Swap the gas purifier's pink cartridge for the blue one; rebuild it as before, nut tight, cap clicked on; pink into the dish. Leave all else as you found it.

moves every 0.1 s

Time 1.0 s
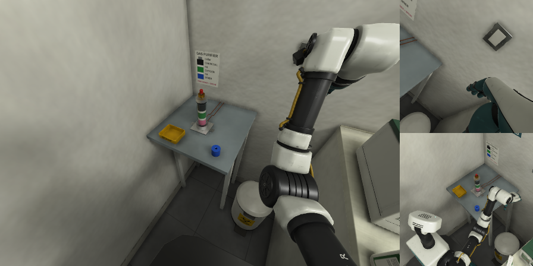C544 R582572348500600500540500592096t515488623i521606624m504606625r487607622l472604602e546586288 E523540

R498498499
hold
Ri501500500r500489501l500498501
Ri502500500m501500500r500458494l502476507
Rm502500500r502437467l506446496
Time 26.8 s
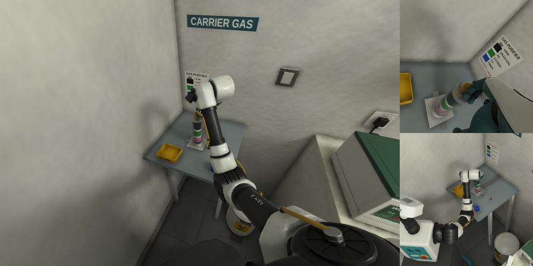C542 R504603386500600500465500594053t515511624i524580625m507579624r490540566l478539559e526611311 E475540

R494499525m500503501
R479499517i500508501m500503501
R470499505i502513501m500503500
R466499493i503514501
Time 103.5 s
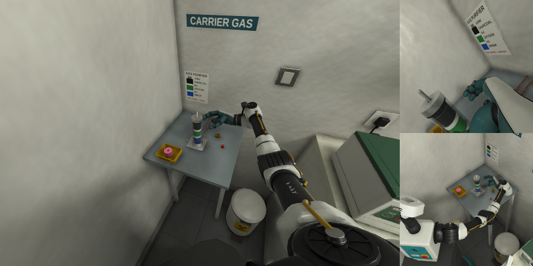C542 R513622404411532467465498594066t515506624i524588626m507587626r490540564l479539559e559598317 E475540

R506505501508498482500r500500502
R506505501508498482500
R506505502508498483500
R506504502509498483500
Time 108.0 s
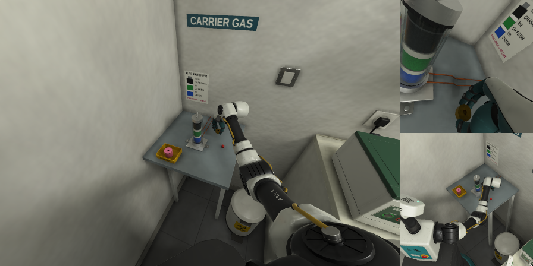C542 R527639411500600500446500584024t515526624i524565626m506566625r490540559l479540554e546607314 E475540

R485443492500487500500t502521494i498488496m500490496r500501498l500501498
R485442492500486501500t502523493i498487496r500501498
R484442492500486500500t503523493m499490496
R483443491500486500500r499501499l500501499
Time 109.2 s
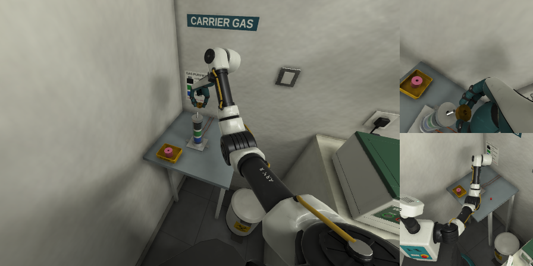C542 R499592398500600500409500542024t515526624i525564626m506566625r490542556l478542551e529587326 E475540

R495507496
R499500498
hold
hold
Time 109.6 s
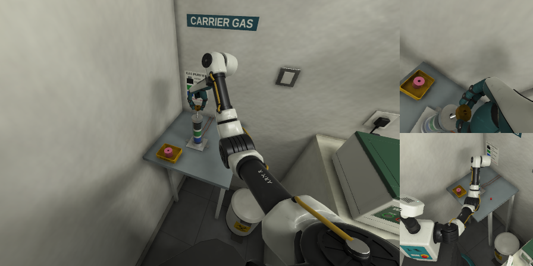C542 R498594398500600500409500541024t515526624i525564626m506566625r490542556l478542551e528589325 E475540

R498502498
R498507498500499501500
R498509498
R499508499500500500500
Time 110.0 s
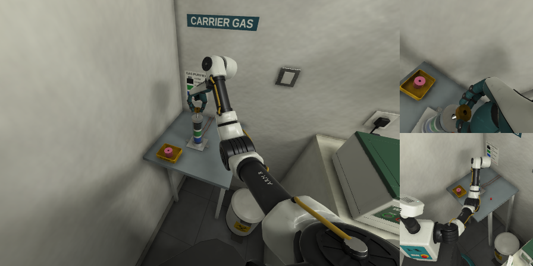C542 R497597398499600500408500540024t515526624i525564626m506566625r490542556l478542551e529590324 E475540

R499504499
hold
hold
R500504498
R500511498
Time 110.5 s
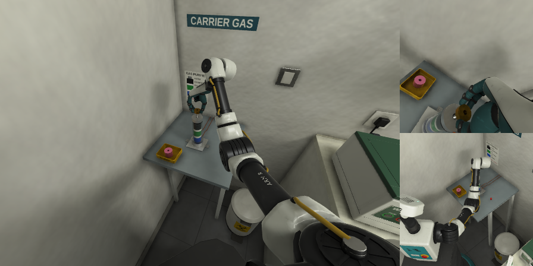C542 R497598398500600500409500540024t515526624i525564626m506565625r490542556l478542551e529591324 E475540

R500513498
R500509499501504500500
R500504499501522500500
R499501498500543500500
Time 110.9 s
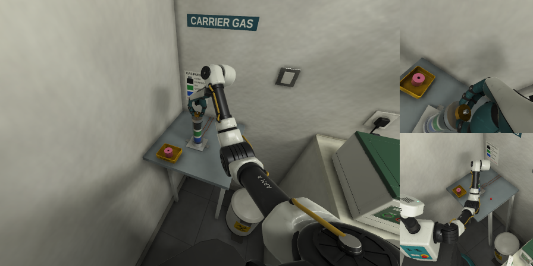C542 R497603398500600500413500550024t515526624i525564626m506565625r490542556l478542551e529596321 E475540

R499500498500555500500t504523493i497487496r500501500
R499500498500554499500
R499500498500536499500
hold
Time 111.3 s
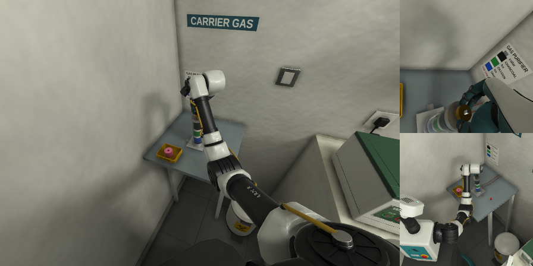C542 R498603398500600501463499593023t514526624i524564626m505566625r490543556l478542551e519604315 E475540

R500500498500503500500
hold
hold
Rt503512497i499493498m500495498
R499499498t499500500i500499500m500499500
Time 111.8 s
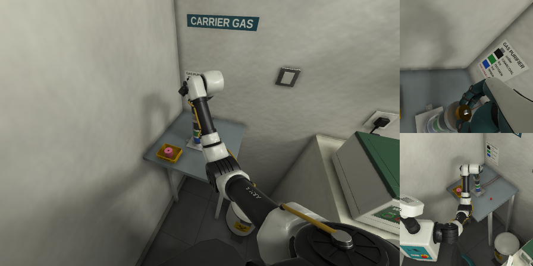C542 R497603398499600501465499594026t514525624i525565626m505566625r490543556l478542551e519604314 E475540

Rt500498500i500502500m500502500
Rt500496500i500504500m500504500
R500499498t501491500i500513499m500510500r500499502l500499501
Rt501486500i499518499m500516500r500500504l501497503
Rt501490500i499513499m501512500r500499503l501498505
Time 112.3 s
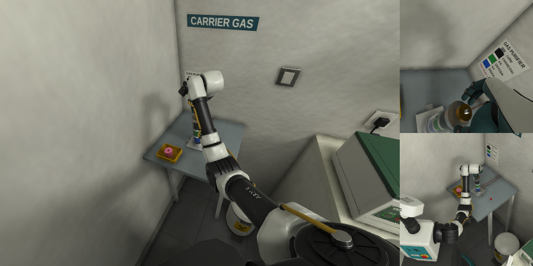C542 R498603398500600500465500594052t515513624i524580625m505580625r490542559l478539553e518604314 E475540

R500498497m501505500r500497504
R502497491t500499500r500498504l500500502
R507497485r500498504l500500502
R515497488i500499500r500500502
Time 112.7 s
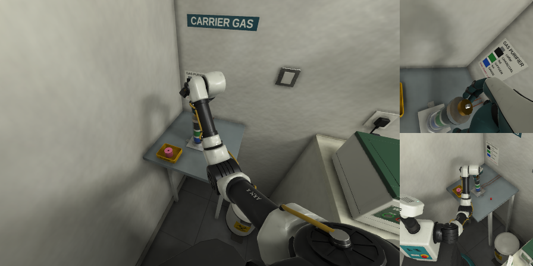C542 R499603395500600501465499594057t515511624i524583625m506582625r490540563l478539556e520606313 E475540

R521498493r500500502l501500502
R522499488
R517499478i499493501r500500502l500500502
R501499472i499488501
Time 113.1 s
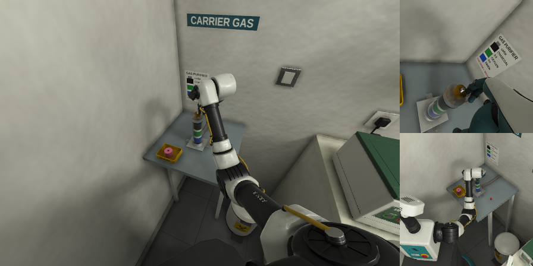C542 R507603390500600501466499594062t515511624i523595624m506582625r490540565l479539559e527609311 E475540

R484498472i501483501l500500501
R468498481i502485500
R463499494
R472501511i501502500m501503500
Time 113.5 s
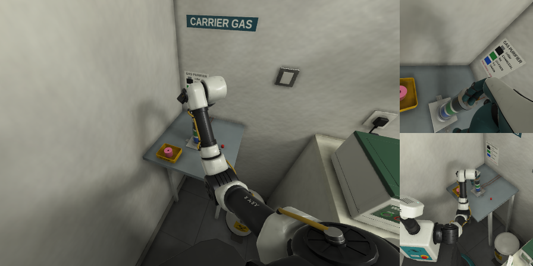C542 R497602385500600501466499594050t515511624i523576625m506576624r490540566l478539560e517611309 E475540

R486502524i501506500m501508501
R504502526m501510502
R518502522m500512502
R528500513m498507501
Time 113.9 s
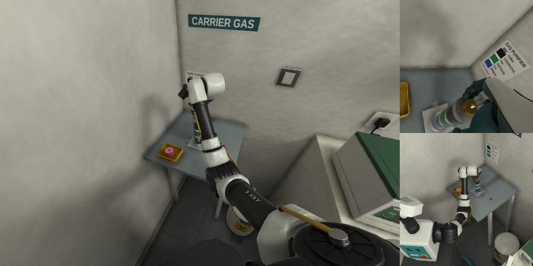C542 R499604393500600500465500594058t515511624i524582625m508587626r490540566l478539560e519607312 E475540

R528498503500501500500i500501500m498500500
R523497489m499497500
R515497477i499493500m500496500
R500498472i499489501m500496500
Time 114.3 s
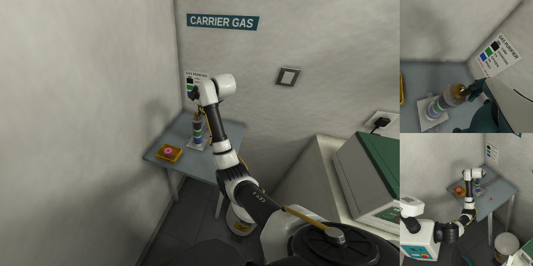C542 R507603389500600501466499594061t515511624i521590625m506584626r490540566l478539560e526609311 E475540

R483498473i501486501
R468498482i502488500
R464499494i502495500
R473501512i502502500
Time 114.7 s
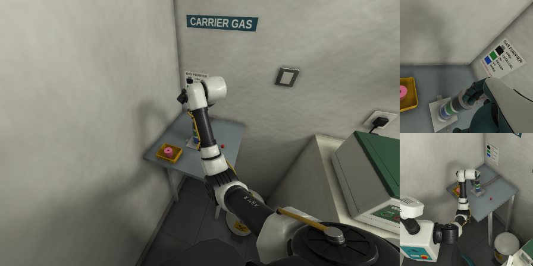C542 R497603385500600501466499594050t515511624i522577625m506576624r490540566l478539560e517611309 E475540

R486503524i501505500m502507501
R504503526i501505500m501510501
R518502522m500513502
R528500514m499509501
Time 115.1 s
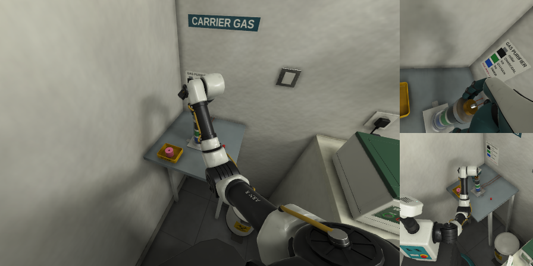C542 R499604393500600500465500594058t515511624i524582625m508587626r490540566l478539560e519607312 E475540

R529498504m497501500
R523497488m498498500
R515497476i499494500m499495500
R499498471i499490500
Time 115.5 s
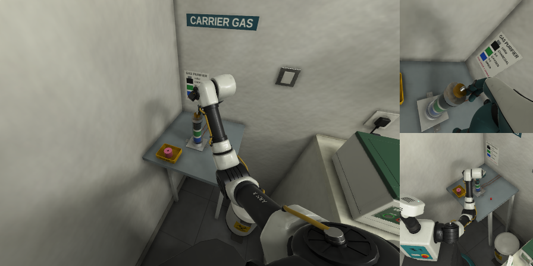C542 R507604389500600501466499594061t515511624i522590625m506584626r490540566l478539560e527610311 E475540

R482498474i501486500
R468498482i503488500
R465499495i503497500
R472500511i501502500
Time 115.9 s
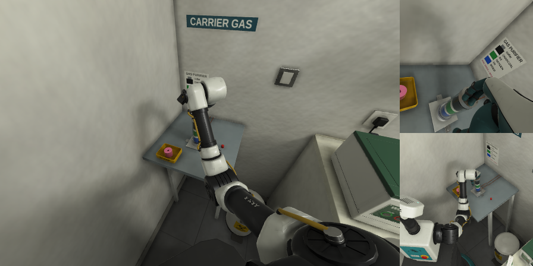C542 R498603385500600501467499594050t515511624i523577625m505575624r490540566l478539560e517612309 E475540

R485502524i500505500m502509501
R503502527m501511501
R518502522m500514502
R528500514m499509501
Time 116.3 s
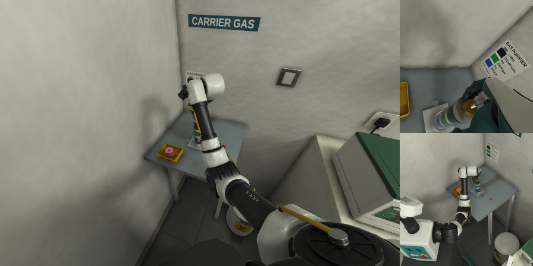C542 R499604393500600500465500594058t515511624i523582625m508587625r490540566l478539560e519607312 E475540

R529498503m498501500
R524497488m499497500
R515497476i499494500m499495500
R498498471i500490501
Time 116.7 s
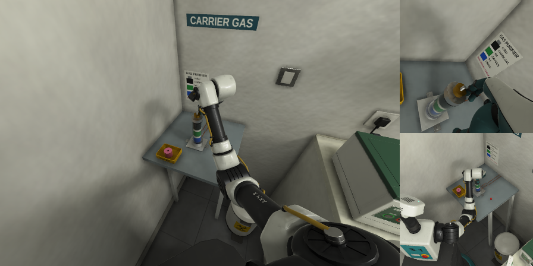C542 R507604390500600501466499594062t515511624i522591625m506585625r490540566l478539560e527610311 E475540

R481498473i501488501m500497500
R464497477i503491500
R457497487
R463498510i501502500
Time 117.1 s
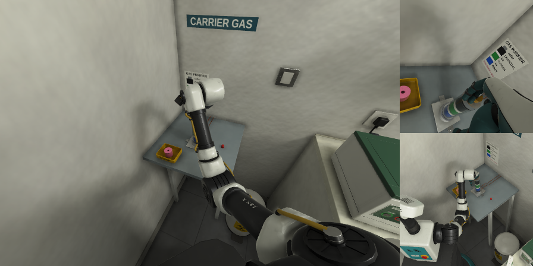C542 R496603383500600501466499594053t515511624i523578625m506581625r490540566l478539560e515612307 E475540

R480498532i501504500
R505498540
R521499534500497500500i500502500
R520498519501480500500
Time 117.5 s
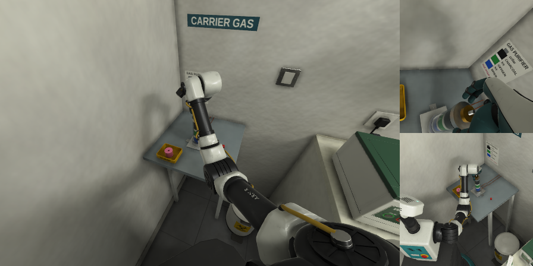C542 R497604397500600499462501593056t515511624i524582625m506582625r490540566l478539560e517604313 E475540

R509497506501460500500
R500497499501449501500
R498497498500447501500
R499498498500446501500
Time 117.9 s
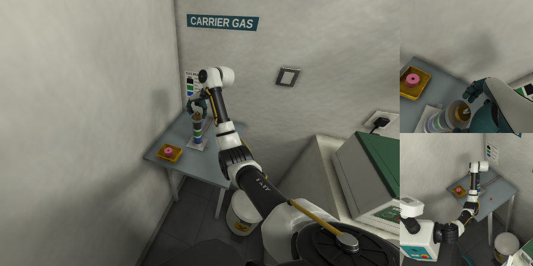C542 R497604398500600500412500548056t515511624i524582625m506582625r490540566l478539560e528597321 E475540

R499498499500448501500
R499497498500458501500
R499497498500469501500
R499497498501475500500
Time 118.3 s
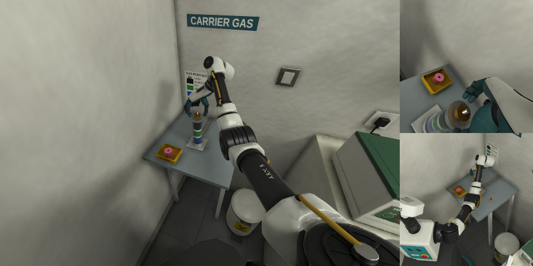C542 R498604398499600499400499495056t515511624i524582625m506582625r490540566l478539560e528582327 E475540

R500498498501477500500
R499498497501481500500
R500498497500489500500
hold
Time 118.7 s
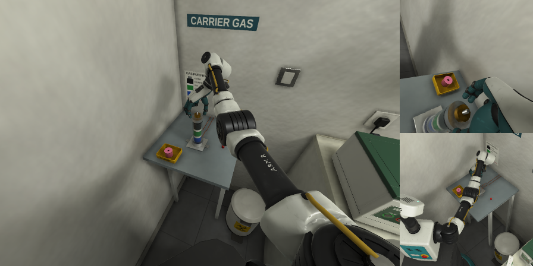C542 R498604398499600500404499473056t515511624i524582625m506582625r490540566l478539560e525569330 E475540

R500498498
hold
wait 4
R500499496
hold
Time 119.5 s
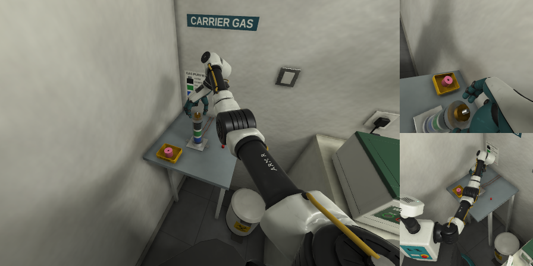C542 R497604398499600500404499473056t515511624i524582625m506582625r490540566l478539560e525569330 E475540

hold
hold
Rt500511500i500489500m500489500
Rt500512500i500488500m500488500
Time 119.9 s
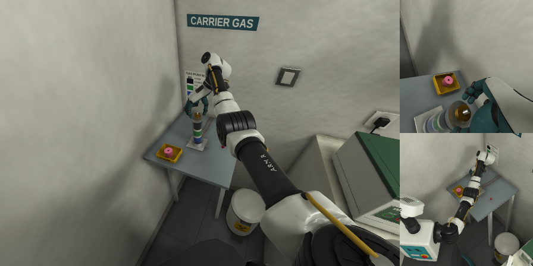C542 R498604397499600500404499474044t515516625i524576626m506576626r490540566l478539560e525570330 E475540

R500499498t500512500i500488500m500488500
Rt500511500i500488500m500488500
Rt500510500i500495500m500494500
Rt500500499i500499500m500499500
Rt501510497i499495498m500494497r500501499l501500499
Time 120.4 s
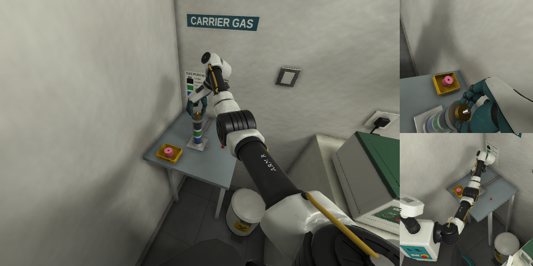C542 R498604398499600500404499474026t515525625i524567626m506566626r490540566l478539560e525569330 E475540

Rt502521493i498489496m499489495r500500497l501500497
Rt503528490i498485495m499486493
Rm499486494r500500497l501500497
Rt503527491r500500497
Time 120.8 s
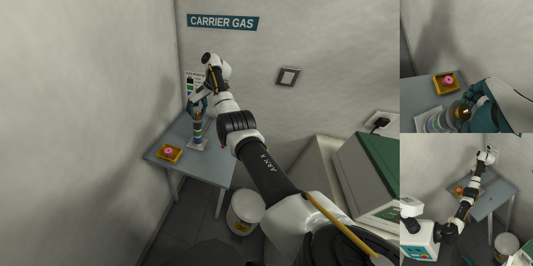C542 R498604398499600500404499473023t515527624i524565625m506565625r490540563l479539556e525569330 E475540

R499497497r500500497l501500498
R499497497500502500500r500500497l500500498
R499497498500510500500
R499497498500518500500r500501497l500501498
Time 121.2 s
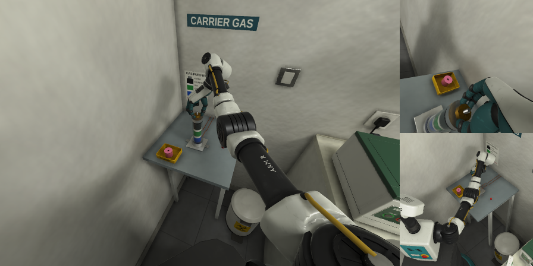C542 R498604397500600499402500478023t515527624i524565625m506565625r490539560l479539554e526573329 E475540

R500497497501523500500
R499497497501524500500
R499497498500528500500r500501499l500501499
R499497498500539500500
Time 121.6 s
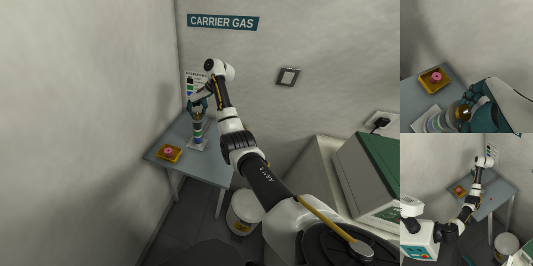C542 R498604397500600500400500506023t515527624i524565625m505565625r490540558l479540552e529587325 E475540

R499498498500550500500
R499498498500555500500i497486496r499501499l500501499
R499497498500557500500
R499498498500558500500
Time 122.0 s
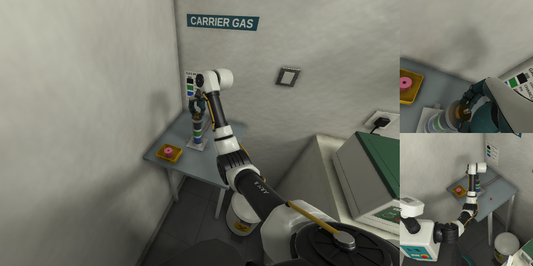C542 R497604397500600500434500575023t515527624i524565625m505565625r490542557l478542551e526602317 E475540

R499498498500558499500r500501499
R500498498500559499500
R500498498500559499500
R500498498499558499500
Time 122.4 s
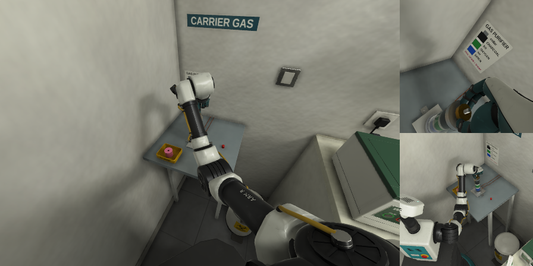C542 R498604398499600501508499600023t515527624i524566626m505565625r490542556l478542551e510604311 E475540

R500497498499559499500
R500498497499559499500
R500497497500554498500
R500497497499534498500
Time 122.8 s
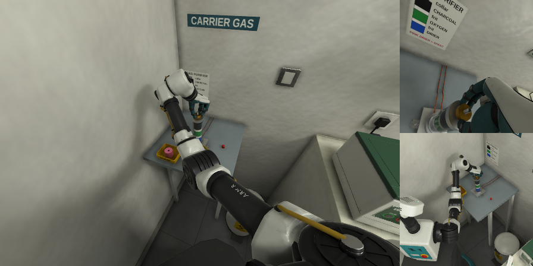C542 R498604397499600501576500565023t511527624i524565625m506566625r490542556l478542551e501593313 E475540

R500497497t508526491i498485495m500485494r500501500
hold
R500497497500501500500
R500497497t510526491
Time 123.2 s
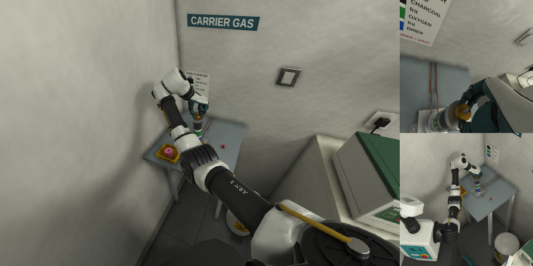C542 R498604397500600501584499555022t511528624i525564625m506566625r490543556l478542551e499590314 E475540

Rt510525491m499486494
Rt505512497i498493498m500493498
R500496497t499500500i500501500m501500500
R500495497t500498500i500502500m500502500
Rt500496500i500504500m500504500
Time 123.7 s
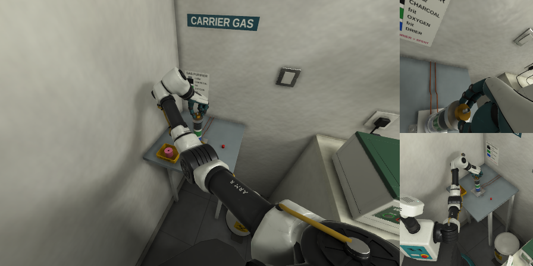C542 R498604397500600501584499554026t511526624i526567626m507567626r490543556l478542551e499590314 E475540

R499497498t501492500i499509500m499509500r500498502l500499502
Rt503493500i499509499m500507499r500497504l500499503
R499499499500486500500t503496501i498505500m500503500r500498507l501498506
R499499499500466500500t503500500i499500500l500499504
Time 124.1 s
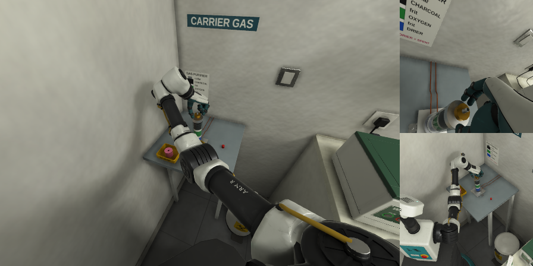C542 R498604397500600500581500559042t513518624i524576625m506575625r490540560l478540554e500591314 E475540

R500499499500450500500r500500504l500500503
R501498498500444500500t501501500r500500502l500500502
R501498498500442500500r500500502
R500498498500442500500r500500502
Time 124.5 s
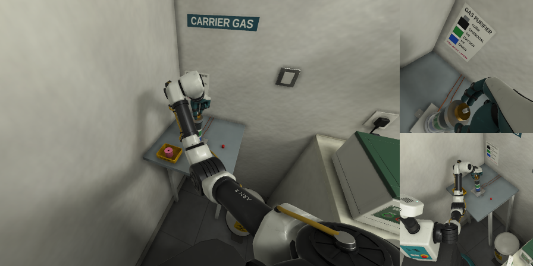C542 R498604397500600500530500595040t515519624i524574625m506574626r490540564l478540558e508602311 E475540

R499498499500442500500l500500501
R499498499500442500500
R499498499500455501500
R500497498500476501500l501499501
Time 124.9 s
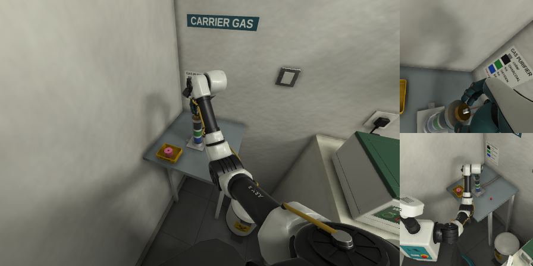C542 R498604398501600500448500585040t515519624i524574625m506574626r490540566l478540559e522603316 E475540

R499498498500492501500
hold
hold
hold
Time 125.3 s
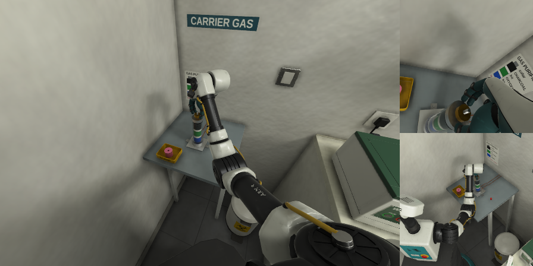C542 R498604397500600500442499581040t515519624i524574625m506574626r490540566l479539560e524603317 E475540

hold
hold
R500498500
hold
hold
